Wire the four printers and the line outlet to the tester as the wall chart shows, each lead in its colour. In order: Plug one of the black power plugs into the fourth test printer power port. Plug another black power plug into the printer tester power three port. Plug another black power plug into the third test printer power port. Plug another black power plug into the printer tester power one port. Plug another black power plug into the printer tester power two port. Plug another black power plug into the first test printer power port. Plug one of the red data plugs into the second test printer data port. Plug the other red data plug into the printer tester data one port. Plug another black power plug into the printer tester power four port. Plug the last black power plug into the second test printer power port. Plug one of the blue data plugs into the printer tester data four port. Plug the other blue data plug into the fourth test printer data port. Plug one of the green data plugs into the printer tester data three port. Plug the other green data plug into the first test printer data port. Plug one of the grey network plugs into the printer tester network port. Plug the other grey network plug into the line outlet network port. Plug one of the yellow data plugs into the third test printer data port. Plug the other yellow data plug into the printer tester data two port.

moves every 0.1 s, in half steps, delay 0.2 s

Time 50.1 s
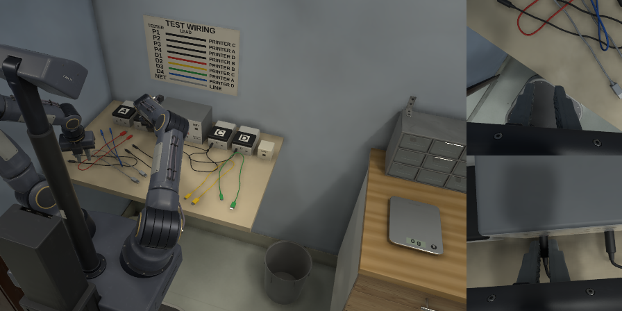C541 R429771596513591540595500469009e457694506 L371746522496598521598500520023e329644463

hold
R501498498500500500512
hold
hold
hold
R502490494 L500500506500498500503
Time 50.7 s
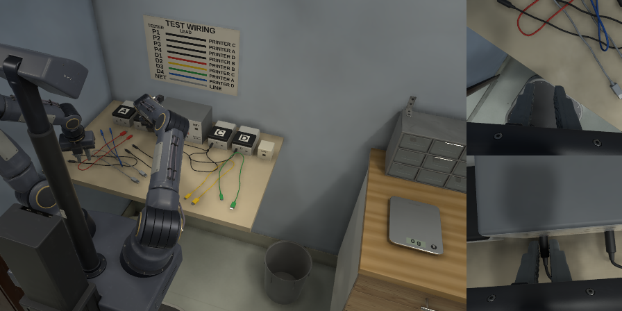C541 R429771596513591540595500469019e457694506 L371746522496598521598500520023e328644463

R500474485 L500504523
R505462468 L500508546502498501500
R516456448500498500500 L501512565506496502500
R534458428500496500500e559432458 L500514583508494502500
R550470414498494501500 L500516598508494502500
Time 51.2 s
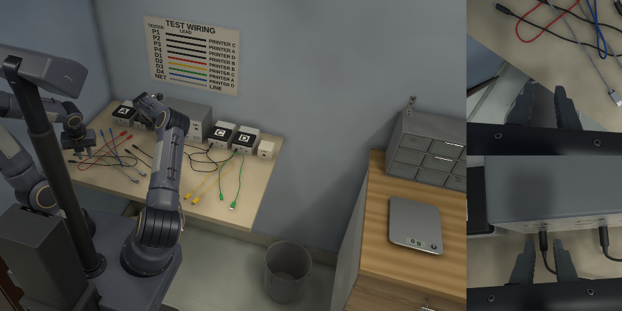C541 R429766593513591540595500469021e459689504 L370747528496598521598500521026e332644467

R561478407496492501500 L500518606510492503500
R566482402496490501500 L499520612512490503500
R566488402493490502500 L499520612514490504500
R566490404493488502500 L499520610514490504500
R566488404494488500500 L500518608512490503500
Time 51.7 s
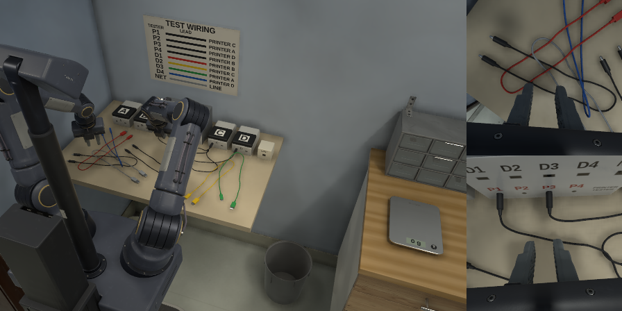C541 R440759573511591540597500474021e476670489 L370751552492596526596500527026e344645487

R564488403494488500500e559466421 L500518608512490503500
R564488403491486502500 L498520605512490503500
R566488402491486502500 L498522597510492503500
R564488403494486500500 L499520581508494502500
R564488403494486500500 L499522566506496502500
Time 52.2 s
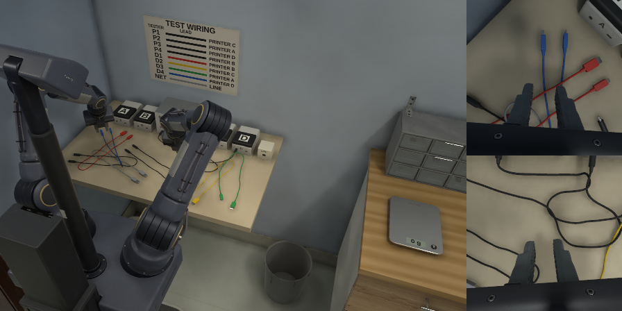C541 R458756547506593536599500485021e492659467 L370757582486593535593500536026e356654507

R566488404492486500500 L499524549506498502500
R566488404492486500500 L499524535
R566488404494486500500 L501516519
R564488403494486500500 L500506506
R563488405494486500500
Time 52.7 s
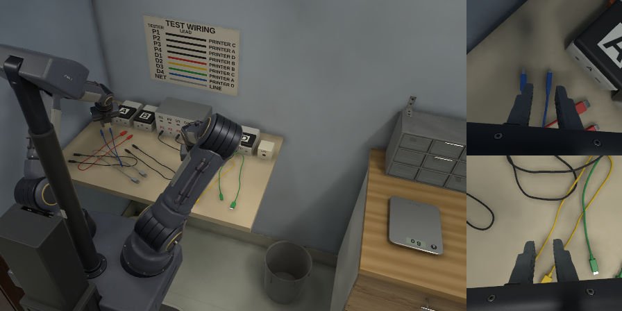C541 R477753519501595530600500499021e497651441 L370765601483591539592500540026e361664519

R564488403494488500500
R563488405494488500500
R566488404494488498500
R563488405494488498500
R560488411494490498500
